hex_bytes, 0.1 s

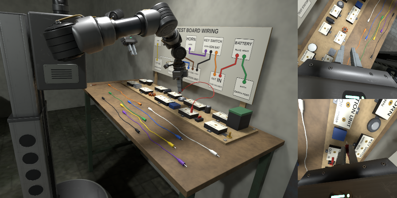R 200 291 1039, 17 98 4, 41 -11 91, 11. L -95 138 1327, 40 85 -34, -65 -1 -76, 20. Base. Camera 415, 2 33 94, 100 -6 0

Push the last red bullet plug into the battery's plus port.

6907C48588026C6788FFF800800800800800800D2C800800800
